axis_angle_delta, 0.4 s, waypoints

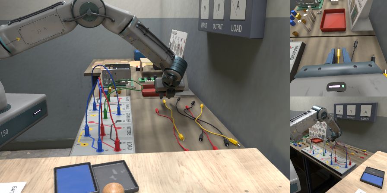R 615 376 35, -21 73 -65, 96 28 1, 23. Base. Camera 695 -800 354, -13 96 -26, 99 14 -1

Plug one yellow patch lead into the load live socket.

position: -0.2 0.0 -2.0; rotation: -0.96 -0.01 -0.29 0.2
base: 0.0 0.0 0.0
